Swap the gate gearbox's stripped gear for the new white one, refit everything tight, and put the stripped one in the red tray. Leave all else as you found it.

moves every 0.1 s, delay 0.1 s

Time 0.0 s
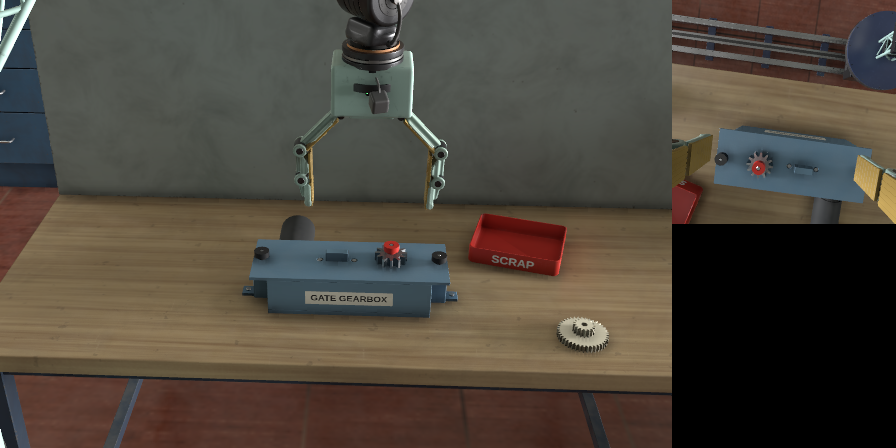C530 R514667550500600500400500504176e438510497

hold
B500495500
B500483500
B500470500
B500463500
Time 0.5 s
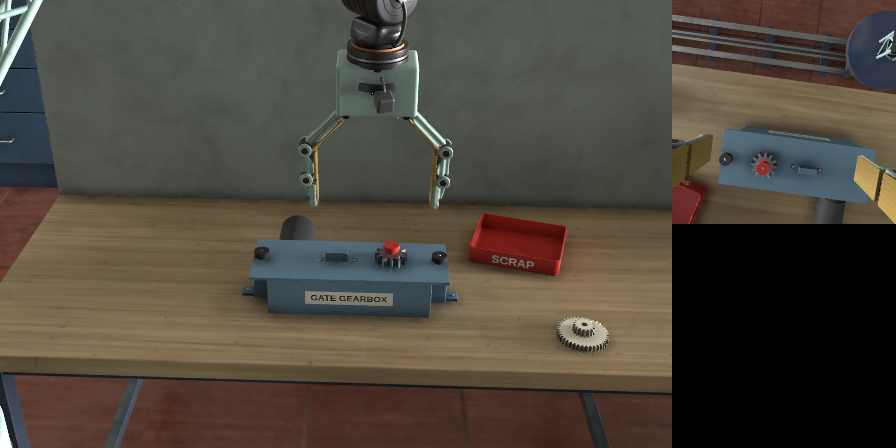C530 R522667550501600500400501504176e444509497

B500467500
B500481500
hold
hold
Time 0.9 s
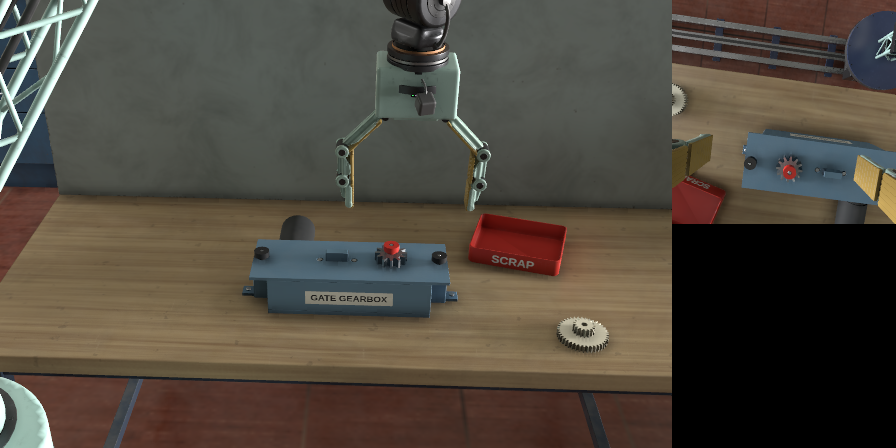C530 R530667550499600500400499504176e454510497

hold
hold
hold
hold
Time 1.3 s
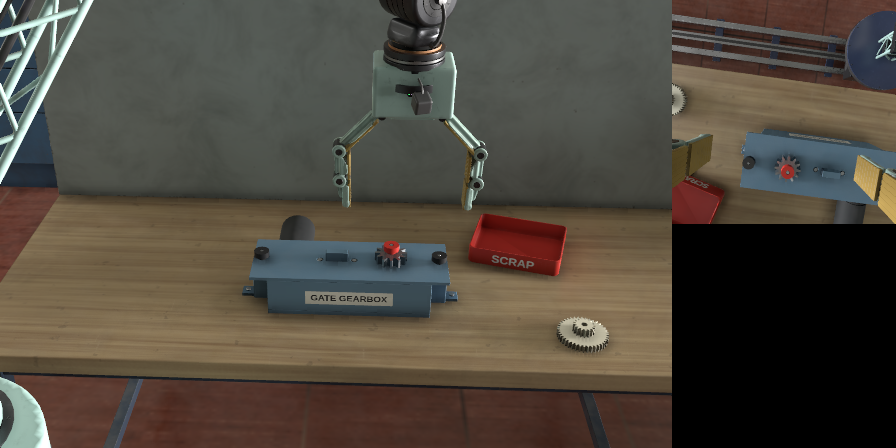C530 R529667550500600500400500504176e453510497

R499504505500504500460
R498508511500508500460
R496513524500512500460
R495515535500514500460
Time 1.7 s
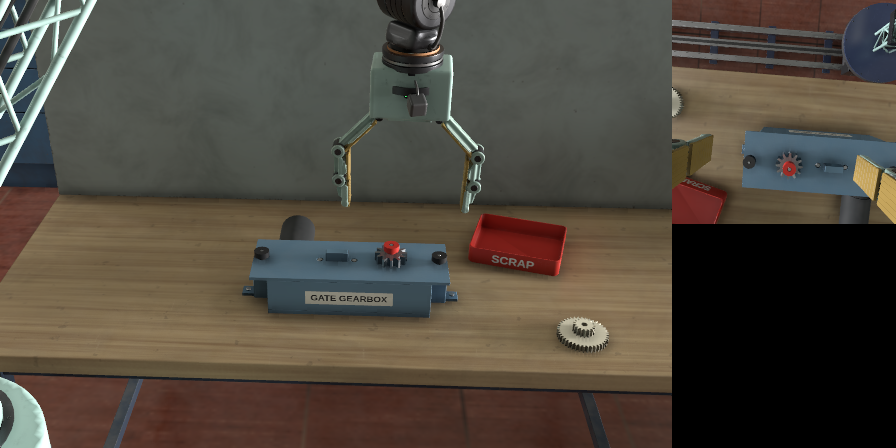C530 R528670555500600500401500515164e454512500

R494521539500513500460
R495526534500511500460
R497524520501506500460
R499517509502502499460
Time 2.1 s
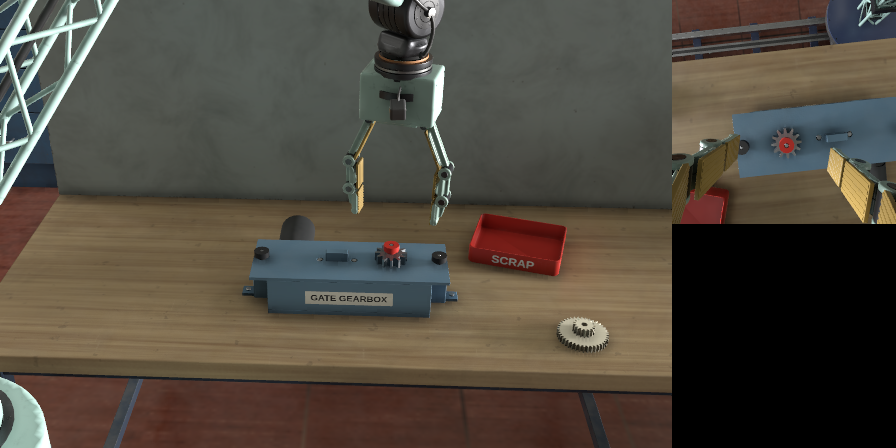C530 R527681569499600499405500531099e458519511

R500508501502500499460
R500502500501499500460
R501500500501499500463
hold
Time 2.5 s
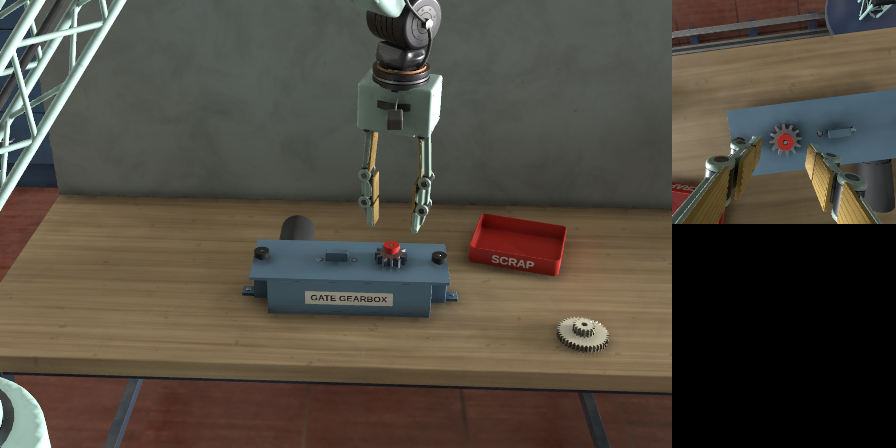C530 R527682569500600500405500530048e458520512

hold
R499506499
R497513498500501500500
R497522499
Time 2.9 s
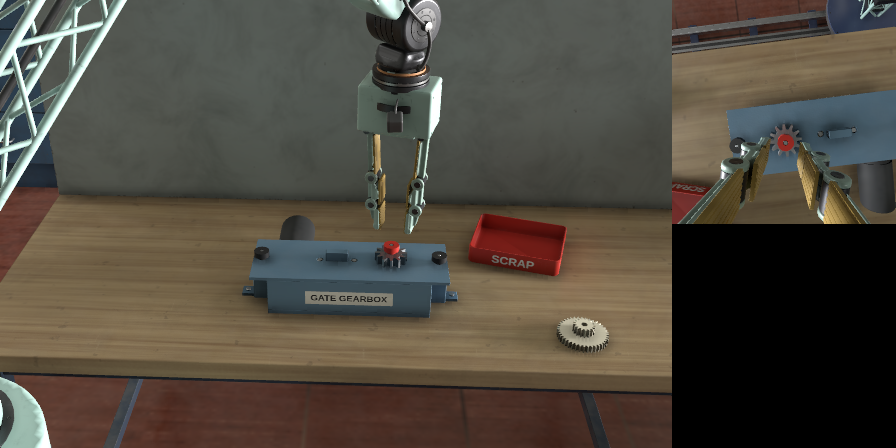C530 R526684568500600500405500530040e459520512

R499526500
R500524500
R500516500
hold
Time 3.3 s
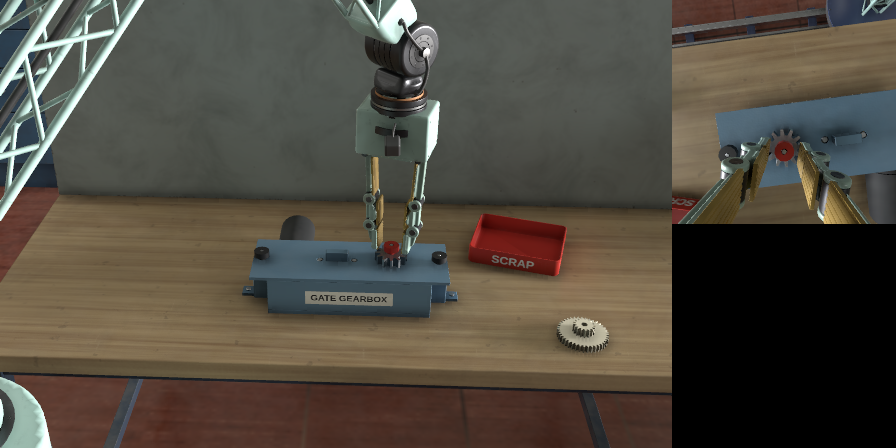C530 R526693568500600500405500531040e462525515

R500502500
hold
R500500500500500500478
R500500500
hold
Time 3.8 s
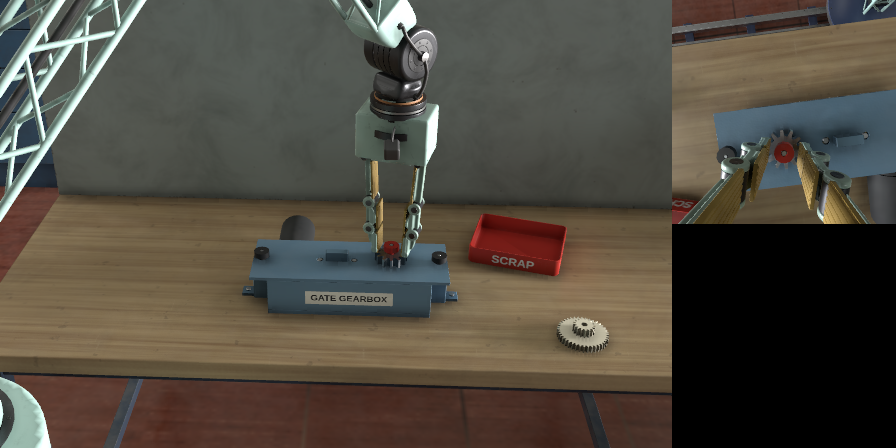C530 R526694568500600500405500531026e463525515

hold
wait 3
R500500500500500500490
hold
hold
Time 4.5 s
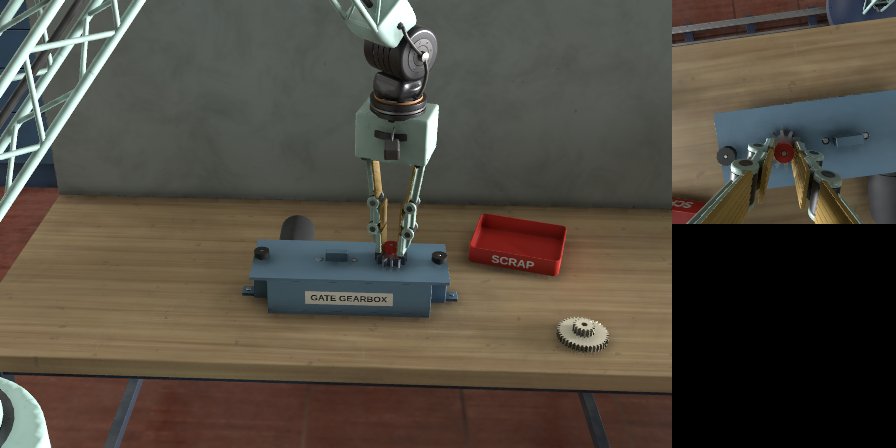C530 R526694568500600500405500531025e463525515

hold
hold
R500500500500491500500
R500500500500480500500
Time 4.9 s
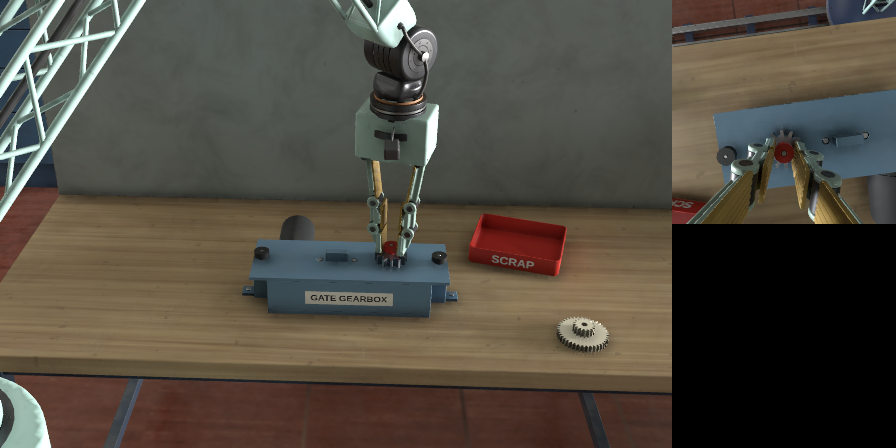C530 R526694568500600500404500527025e463525515

R500500500500470500500
R500500500500463500500
R500500500500460500500
R500500500500460500500
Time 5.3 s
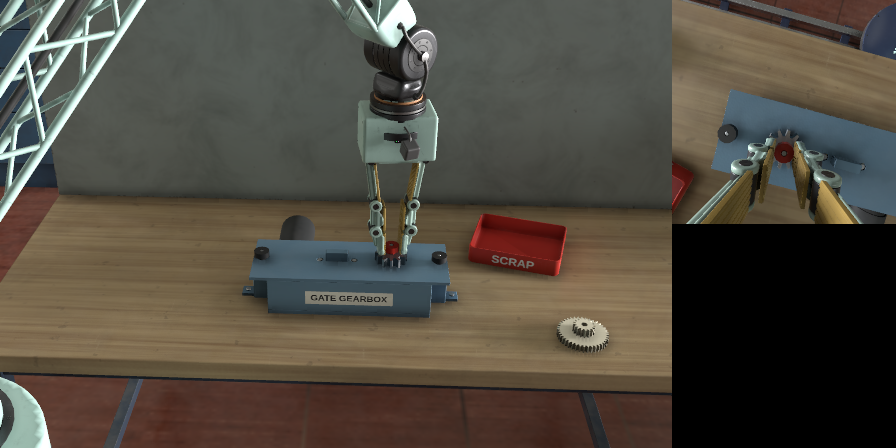C530 R526694568500600500403500477025e462525515

R500500500500460500500
R501500500500460500500
R501500500500460500500
R501500500500460500500
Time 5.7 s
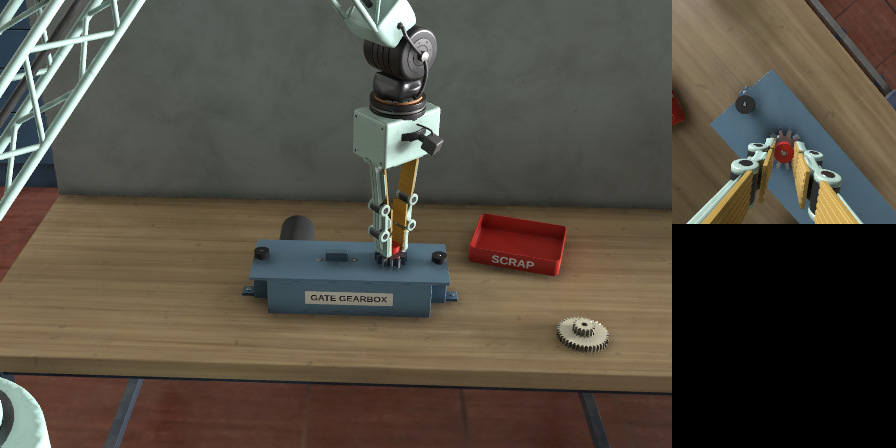C530 R526694568500600500432500427025e463525515

R501500500500460500500
R501500500500460500500
R501500500500460499500
R501500500500460499500
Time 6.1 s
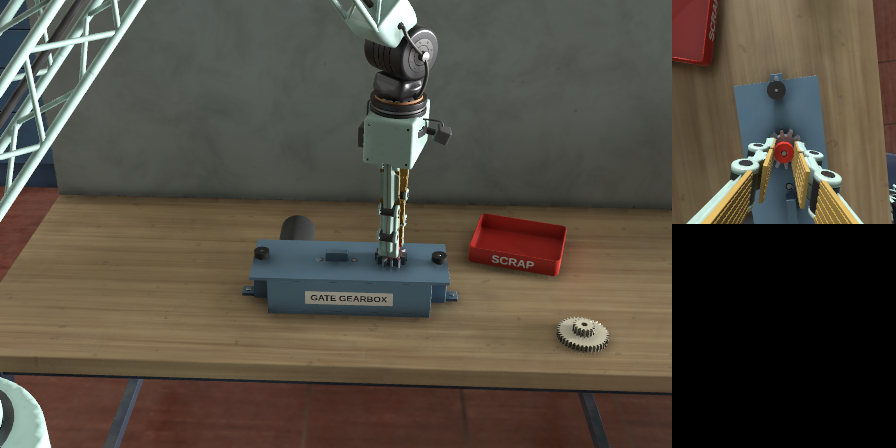C530 R526694568500600500484500401024e463525515

R500500500500460500500
R500500500500461500500
R500500500500468500500
R500500500500476500510
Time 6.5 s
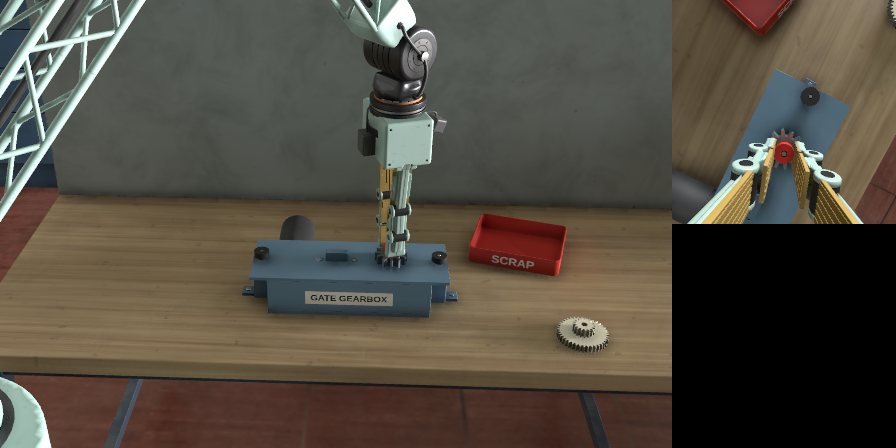C530 R526694568500600500537500407024e462525515

R501500500500486500509
hold
hold
hold
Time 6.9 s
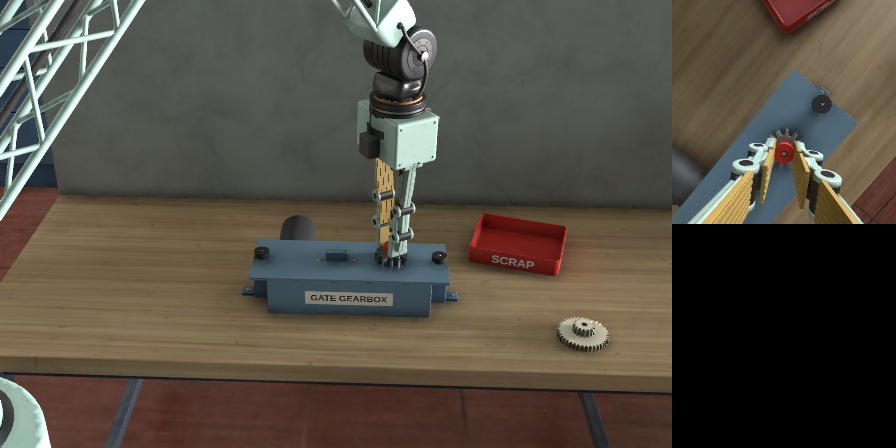C530 R526694568500600500549500413024e462525515

hold
hold
hold
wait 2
R499500500500510500500
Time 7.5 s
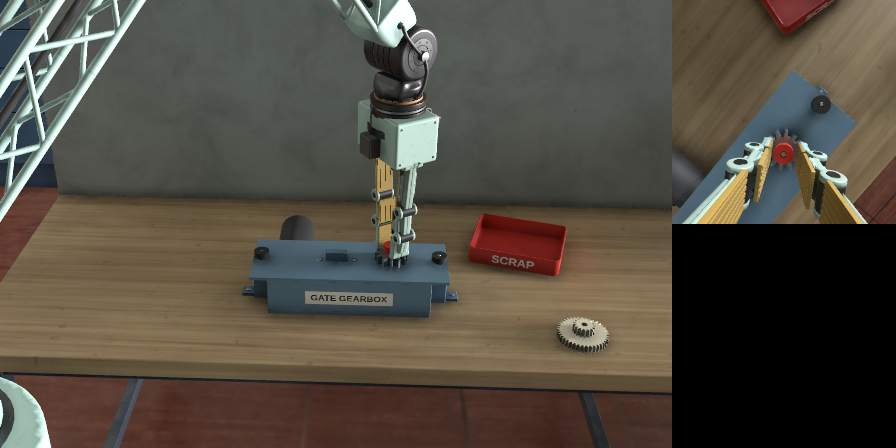C530 R526694568500600500549500413033e462525515

R499500500500520500500
R500500500500531500500
R500500500500539500500
R500500500500542500500
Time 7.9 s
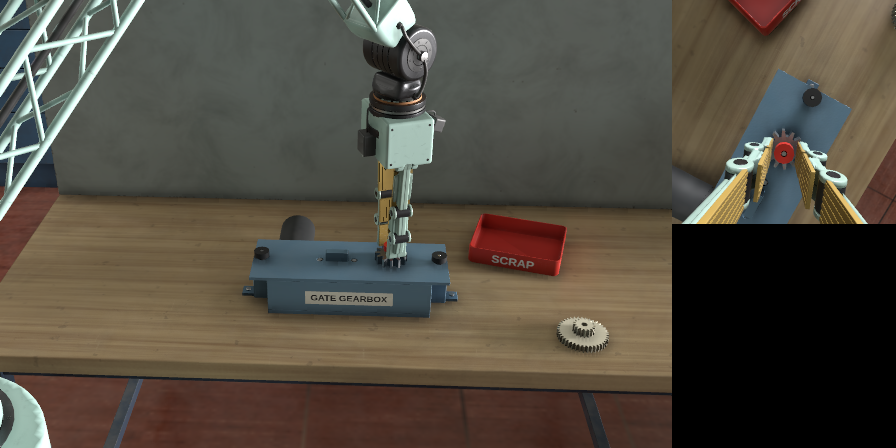C530 R526694568500600500517500401033e462525515

R500500500500542500500
R500500500500542500500
R500500500500543500500
R500500500500543500500
